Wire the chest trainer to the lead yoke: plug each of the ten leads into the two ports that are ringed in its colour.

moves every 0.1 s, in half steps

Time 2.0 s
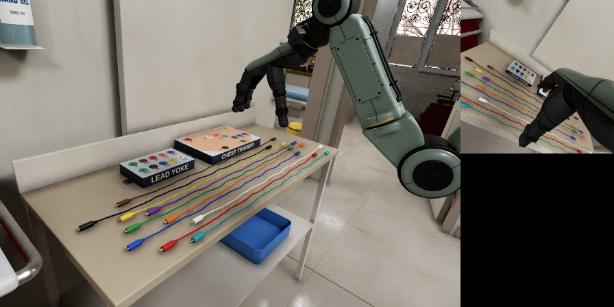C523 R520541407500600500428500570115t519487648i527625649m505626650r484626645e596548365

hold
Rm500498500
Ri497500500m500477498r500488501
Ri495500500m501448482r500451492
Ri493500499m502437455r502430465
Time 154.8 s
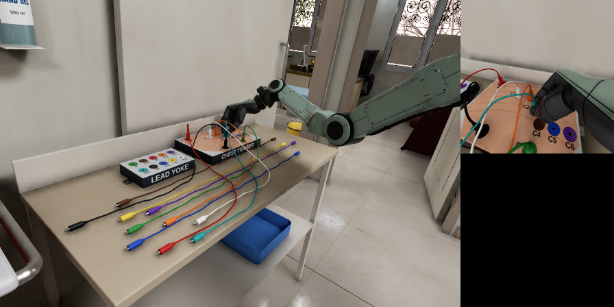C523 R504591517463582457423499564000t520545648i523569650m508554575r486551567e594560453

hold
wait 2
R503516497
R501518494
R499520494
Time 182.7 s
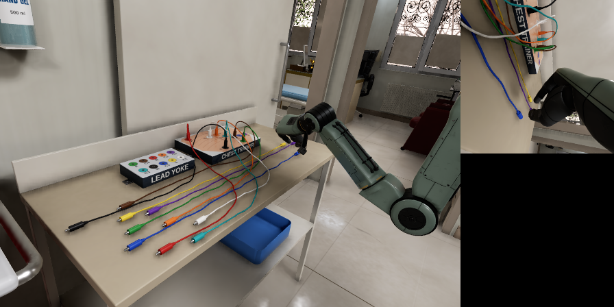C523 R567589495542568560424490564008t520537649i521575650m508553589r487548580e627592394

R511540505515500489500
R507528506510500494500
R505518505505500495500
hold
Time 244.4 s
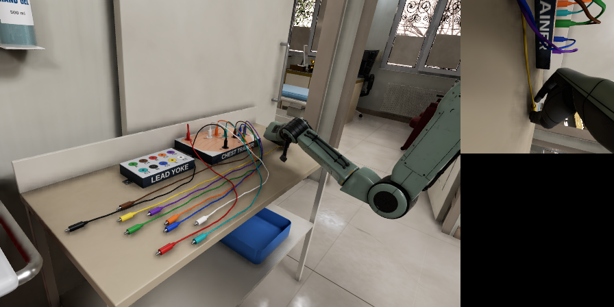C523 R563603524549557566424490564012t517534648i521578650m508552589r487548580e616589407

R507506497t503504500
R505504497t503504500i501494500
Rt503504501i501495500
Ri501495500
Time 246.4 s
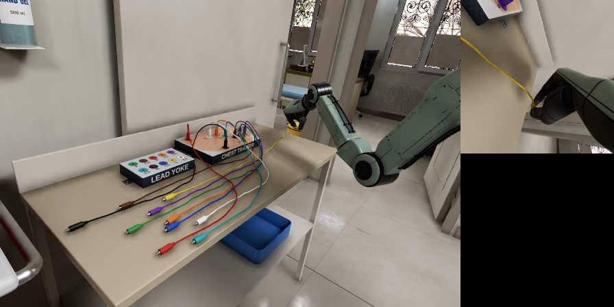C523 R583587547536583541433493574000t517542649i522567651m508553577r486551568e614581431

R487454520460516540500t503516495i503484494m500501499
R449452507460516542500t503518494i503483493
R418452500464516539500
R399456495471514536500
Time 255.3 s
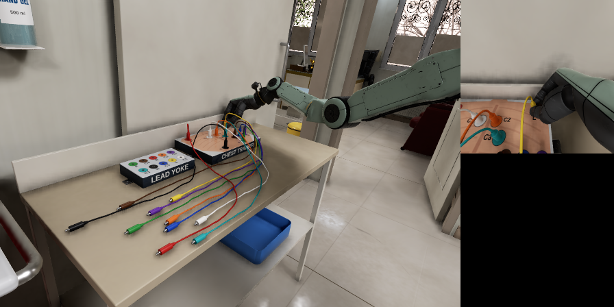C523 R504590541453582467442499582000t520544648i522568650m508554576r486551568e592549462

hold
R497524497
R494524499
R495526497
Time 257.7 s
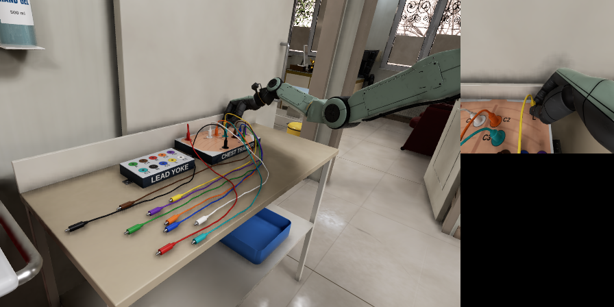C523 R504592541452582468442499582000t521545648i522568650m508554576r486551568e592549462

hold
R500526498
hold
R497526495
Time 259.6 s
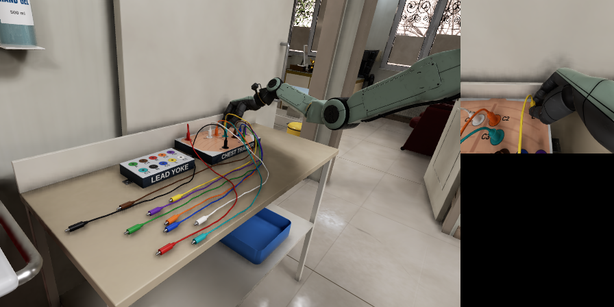C523 R504592541453582467442500582000t521543648i524570651m508554576r486551568e592550462

R499496496500498500500t500500499i499500499
R502488500t500499500
R505474503500498498500t500495500i499502499m500500501r500500501
R509462496503494497500t500494500i499504499m500500502r500498505
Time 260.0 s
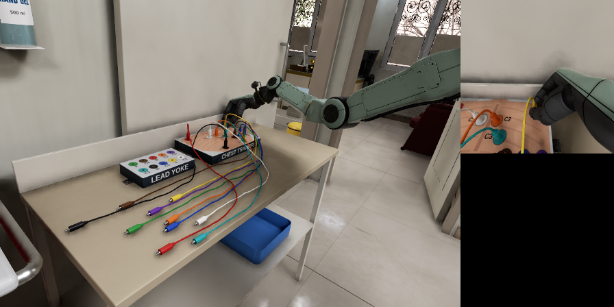C523 R504589541454582466441500581003t520541648i522572650m508554576r486551568e592549462

R510448476508488494500t499496500i498505499m500499508r500499506
R507442452513484489500i499502500m500499505r500499506
R498444428517478488500m500499508r500499506
R492452410519474488500t500500501m500500506r500498505
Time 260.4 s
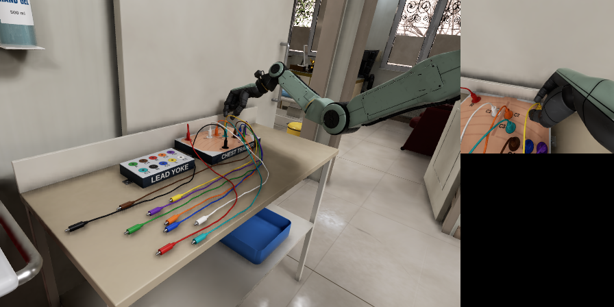C523 R506577531464588470432497574009t519537648i521577650m508552583r487549576e592554458

R489458397522474486500t500503500i500497499m500500506
R485462386524472485500t501508498i501493498m499500500r500500499
R483466377524470487500t500499500i500500501m500500502r500500501
R484470375525470489500t500497501i500502501
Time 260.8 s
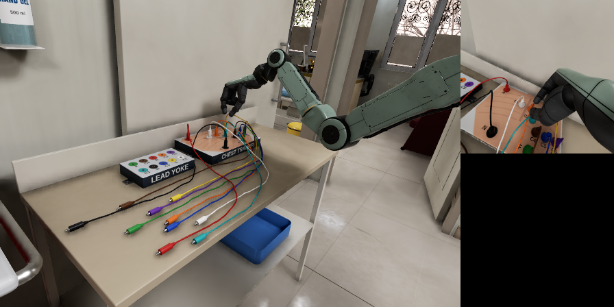C523 R503569507478596482419492557002t520541647i521572649m508552588r487548578e588562446

R484474375525470489500m500500502r500500502
R484476375525470491500
R485478376522470493500
R488480374522472495500
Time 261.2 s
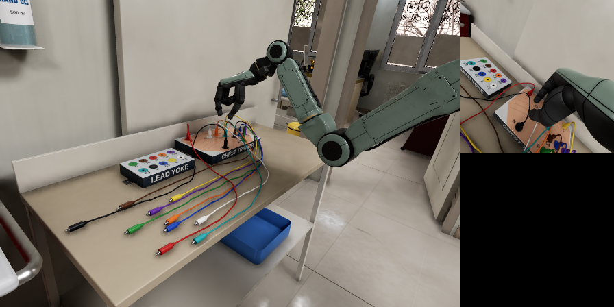C523 R501564484485599496409488539008t519537649i521575650m508552590r487548580e584569433

R488482374519470496500
R490484375517470496500
R492486373517470498500
R494486373517468498500
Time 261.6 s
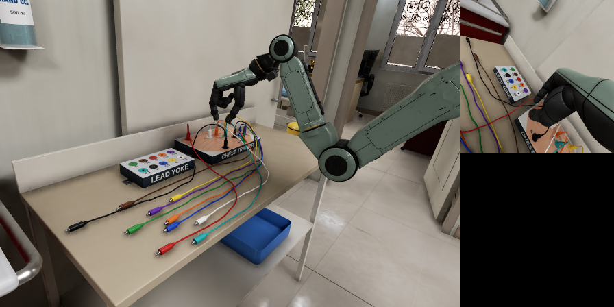C523 R498559454487599510402486514008t519537649i521575650m508552590r487548580e582573420

R496490374515468497500
R496490374511468498500
R498494374511468498500
R498496374511468498500
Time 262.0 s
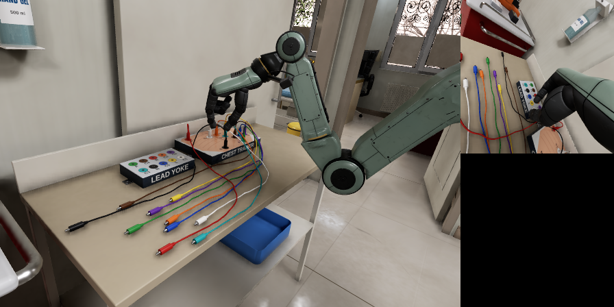C523 R498557427485597518402487489008t519537649i521575650m508552590r487548580e580576408

R498500374509466496500
R500506377507462495500
R499518379507458495500
R500532383508454494500
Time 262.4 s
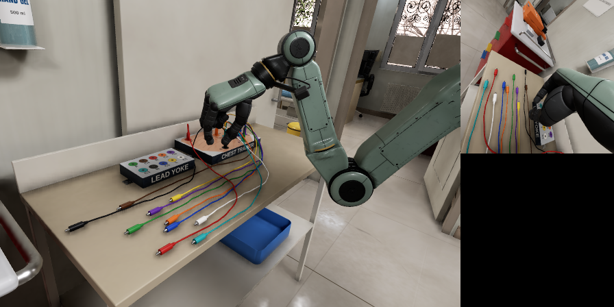C523 R497558399482596521408491461008t519537649i521575650m508552590r487548580e579577397

R499540407506458491500
R498544444504466491500
R498540473502476492500
R498532491499484494500
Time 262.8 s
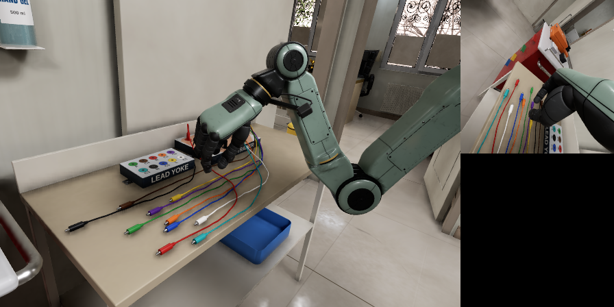C523 R497567385483596521422499438008t519537649i521575650m508552590r487548580e581578392

R498520500
R500508500498496500500
hold
hold
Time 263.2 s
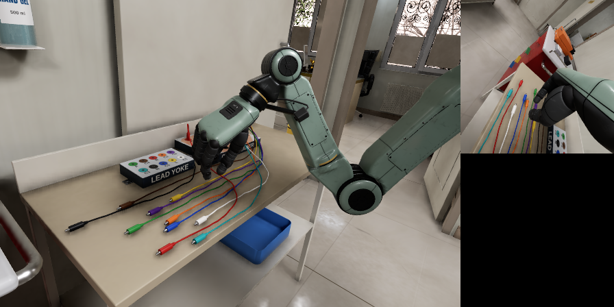C523 R497570385483597519424500435008t519537649i521575650m508552590r487548580e582579393

hold
B503500500
B511500500
B522500500
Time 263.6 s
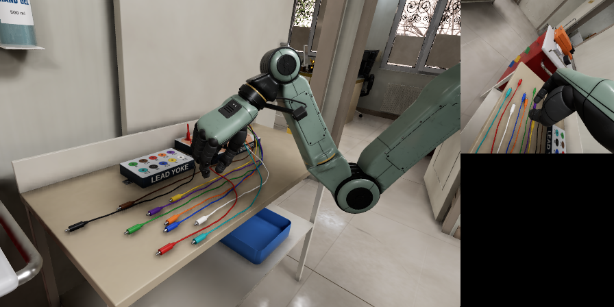C523 R496570386483597520424500435008t520537649i521575650m508552590r487548580e581579395

B532500500
B540500500
B547500500
B553500499
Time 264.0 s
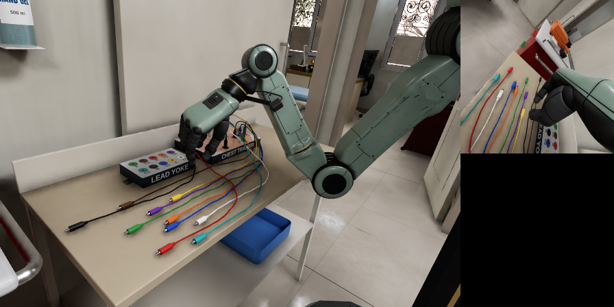C523 R487570401483597520424500435008t520537649i521575650m508552590r487548580e571579409

B556500499
B557500500
B556500500
B553500500
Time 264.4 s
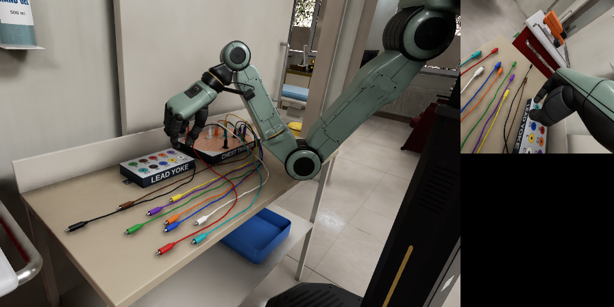C523 R472570425483597519424500435008t519537649i521575650m508552590r487548580e558579431

B547500500
B540500500
B532500499
B522500499
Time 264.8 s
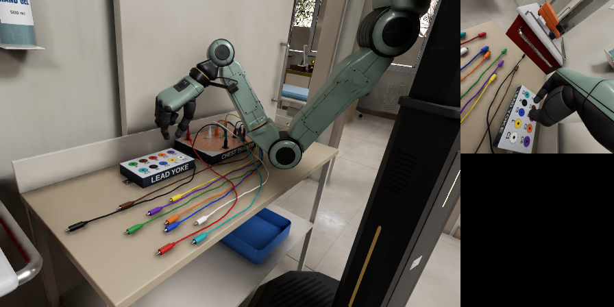C523 R463570440483597519424500435008t519537649i521575650m508552590r487548580e548579446

B512500500
hold
hold
hold
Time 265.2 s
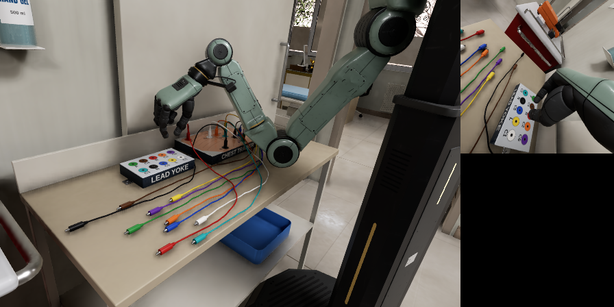C523 R462570441483597519424500435008t520537649i521575650m508552590r487548580e547579449

hold
hold
R500496500
R500482498e500482500
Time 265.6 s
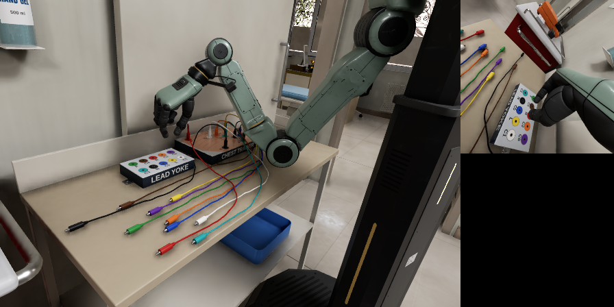C523 R462569441483597519424500435008t520537649i521575650m508552590r487548580e547578449

R500464500e500464500
R500454500e498456500
R502452500e496456501
R500454500e496458501
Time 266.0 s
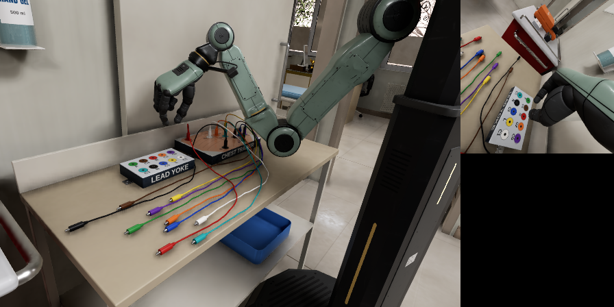C523 R462559441483597519424500435008t519537649i521575650m508552590r487548580e546570449

R500464500e502462500
R500480500e510472500
hold
hold
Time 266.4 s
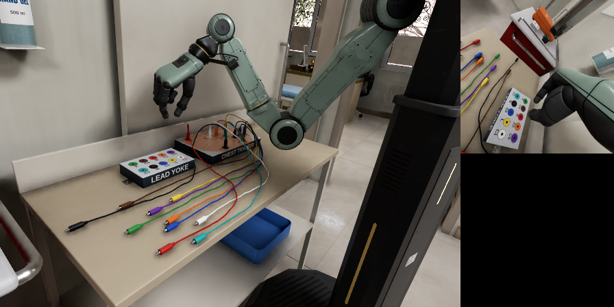C523 R462555441483597519424500435008t519537649i521575650m508552590r487548580e547563449

hold
hold
hold
R506502493502494502500
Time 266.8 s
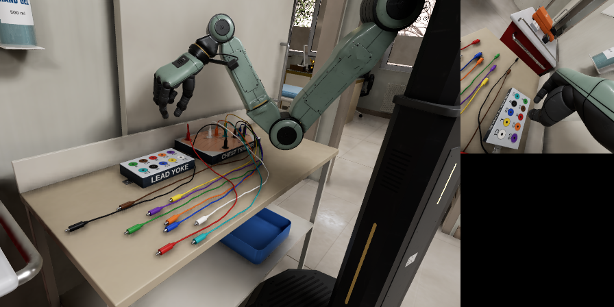C523 R462555441483597519424500435008t519537649i521575650m508552590r487548580e547564449

R512508484503488505500
R519516471505480507500
R526524459506472510500
R537532445509460514500
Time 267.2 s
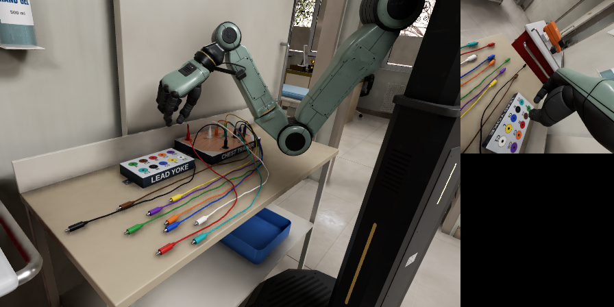C523 R466558435475595520435499424008t519537649i521575650m508552590r487548580e553567447

R546538433508450518500
R551540428506448520500
R553538428504448519500
R555536429503448521500
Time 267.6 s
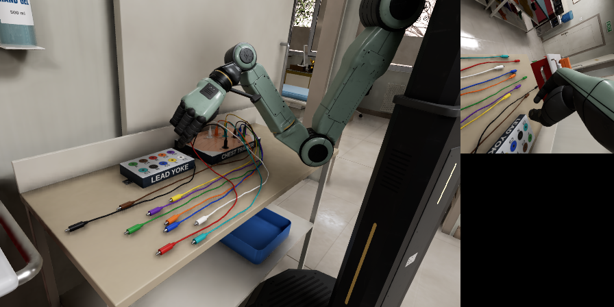C523 R477568417452587510474496404008t519537649i521575650m508552590r487548580e569573444

R556536427501448521500
R557536429497448520500
R554534432493446521500
R550534435491446521500
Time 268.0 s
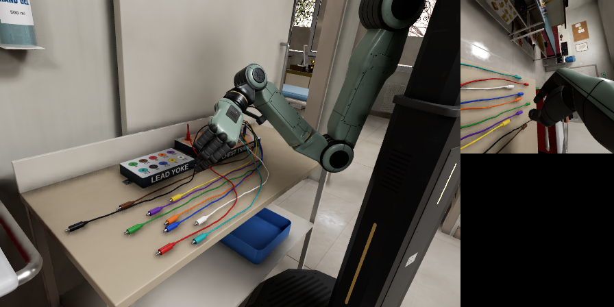C523 R489575400439578486515494401008t519537649i521575650m508552590r487548580e585576444

R547534439491448521500
R542536440490448518500
R538540443488446518500
R527552447484446515500
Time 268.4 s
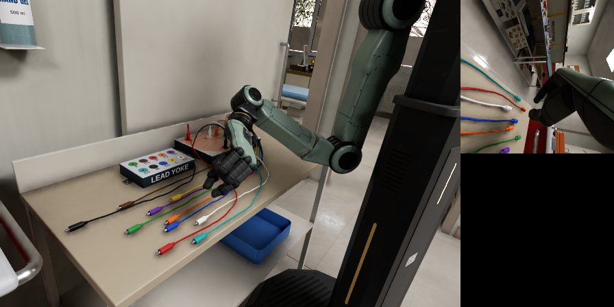C523 R498583385440566455554492416008t519537649i521575650m508552590r487548580e591577444

R514564450485450513500
R501560461488462509500
R493546476490474506500
R492532488495484503500
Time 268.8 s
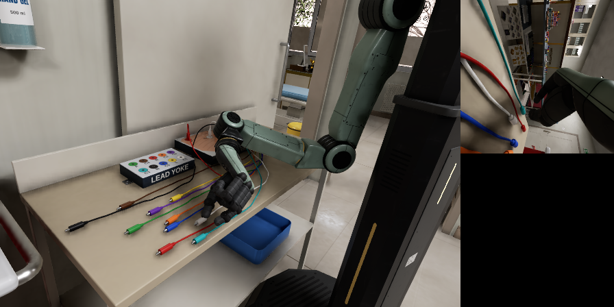C523 R499594377450557435574490434008t520537649i521575650m508552590r487548580e586577443

R495522495498490502500
R498510498
hold
R500500500
hold
